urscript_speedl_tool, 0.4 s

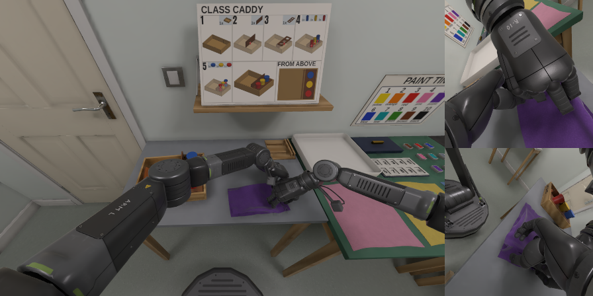R 229 590 290, -2 99 10, -99 -1 -15, 39, tips 15 20 124, 24 73 126, 7 74 125, -10 41 66, -21 39 59. L 229 591 370, 1 100 -4, -99 1 -14, 0, tips 15 -41 126, 24 -51 126, 5 -52 126, -11 -43 56, -22 -42 51. Base. Head 0 42. Camera 612, 0 70 72, 100 0 0

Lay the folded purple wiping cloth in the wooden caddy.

speedl(in_tool([-0.001, -0.001, 0.022, 0.00, 0.00, 0.00]), a=5) # right
rq_move(153) # right
set_thumb([0.000, 0.000, 0.000]) # right
set_index([0.000, 0.000, 0.000]) # right
set_middle([0.000, 0.000, 0.000]) # right
set_ring([0.000, 0.000, 0.000]) # right
set_little([0.000, 0.000, 0.000]) # right
speedl(in_tool([0.000, 0.000, 0.000, 0.00, 0.00, 0.00]), a=5) # left
rq_move(255) # left
set_thumb([0.000, 0.000, 0.000]) # left
set_index([0.000, 0.000, 0.000]) # left
set_middle([0.000, 0.000, 0.000]) # left
set_ring([0.000, 0.000, 0.000]) # left
set_little([0.000, 0.000, 0.000]) # left
set_base([0.000, 0.000, 0.000])
set_head([0.00, 0.00])
